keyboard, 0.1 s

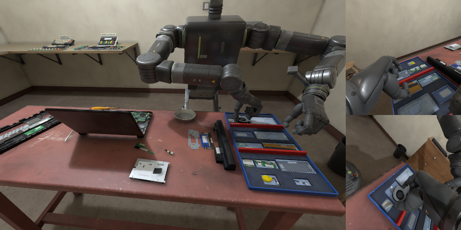R 297 372 547, 2 100 0, 98 -2 19, 29, tips 15 13 124, 15 69 125, 6 45 64, -10 41 58, -22 42 52. L 363 321 389, -53 84 -13, 19 27 95, 22, tips 16 -21 106, 17 -73 107, 6 -43 74, -10 -40 66, -21 -39 59. Base. Camera 399, -1 54 84, 100 2 0

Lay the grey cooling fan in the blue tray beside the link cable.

R> d1 x15
